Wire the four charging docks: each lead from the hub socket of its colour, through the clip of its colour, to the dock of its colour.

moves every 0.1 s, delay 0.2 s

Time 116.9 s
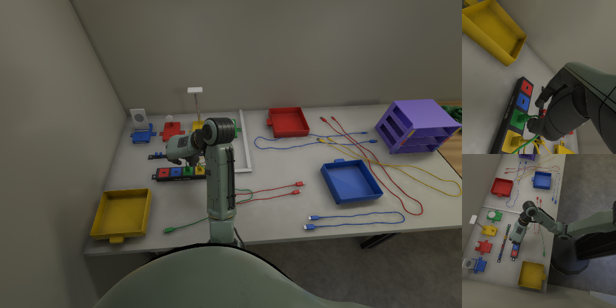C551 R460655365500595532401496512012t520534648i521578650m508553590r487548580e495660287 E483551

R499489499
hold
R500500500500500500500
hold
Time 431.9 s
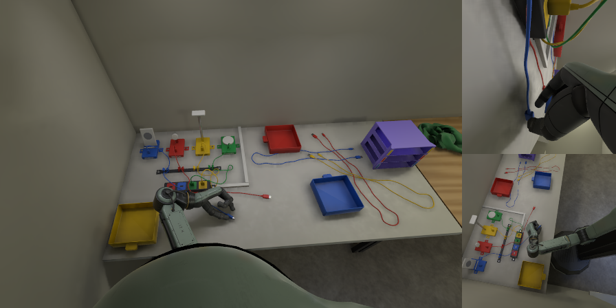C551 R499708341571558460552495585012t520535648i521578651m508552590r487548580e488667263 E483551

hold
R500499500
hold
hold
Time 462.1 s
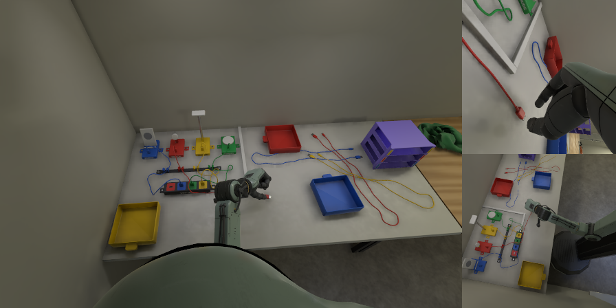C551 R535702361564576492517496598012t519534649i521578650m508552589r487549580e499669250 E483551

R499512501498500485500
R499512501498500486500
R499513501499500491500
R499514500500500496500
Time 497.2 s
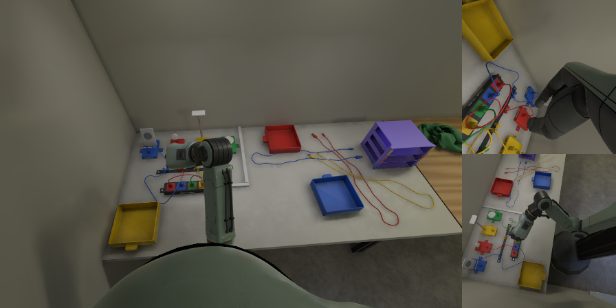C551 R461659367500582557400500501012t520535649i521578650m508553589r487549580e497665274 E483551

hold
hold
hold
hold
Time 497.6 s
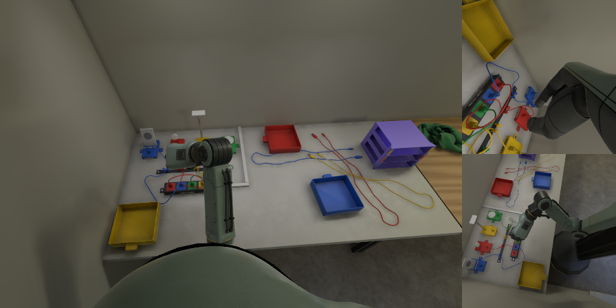C551 R461659367500582557400500501012t520535649i521578650m508553589r487549580e496665274 E483551

hold
hold
hold
hold
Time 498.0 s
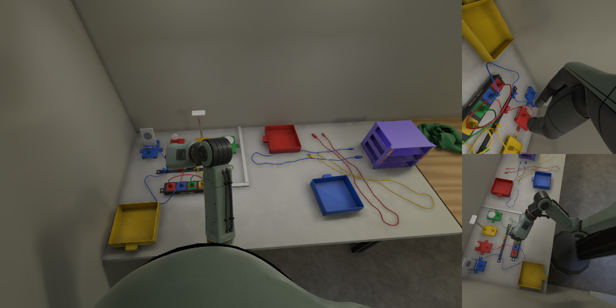C551 R461659367500582557400500501012t520535649i521578650m508553589r487549580e496665274 E483551

hold
hold
hold
hold
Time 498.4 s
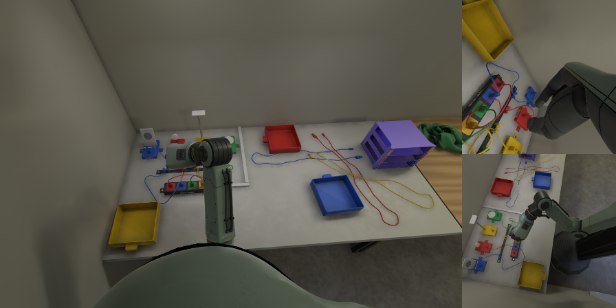C551 R461659367500582557400500501012t520535649i521578650m508553589r487549580e496665274 E483551

done
